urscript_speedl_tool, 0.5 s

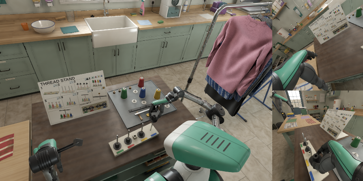R 180 807 630, -20 77 -60, -96 -4 27, 14, tips 15 26 124, 15 64 125, 6 45 62, -10 43 56, -22 42 51. L -271 681 299, 0 100 0, 57 0 -82, 96, tips 15 12 123, 21 -106 124, 4 -106 125, -13 -107 122, -28 -104 102. Base. Camera 975, 6 68 73, 100 -8 0

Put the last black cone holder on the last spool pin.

speedl(in_tool([-0.012, -0.001, 0.015, 0.00, 0.00, 0.00]), a=5) # right
rq_move(255) # right
set_thumb([0.000, 0.000, 0.000]) # right
set_index([0.000, 0.000, 0.000]) # right
set_middle([0.000, 0.000, 0.000]) # right
set_ring([0.000, 0.000, 0.000]) # right
set_little([0.000, 0.000, 0.000]) # right
speedl(in_tool([0.000, 0.000, 0.000, 0.00, 0.00, 0.00]), a=5) # left
rq_move(0) # left
set_thumb([0.000, 0.000, 0.000]) # left
set_index([0.000, 0.000, 0.000]) # left
set_middle([0.000, 0.000, 0.000]) # left
set_ring([0.000, 0.000, 0.000]) # left
set_little([0.000, 0.000, 0.000]) # left
set_base([0.000, 0.000, 0.000])
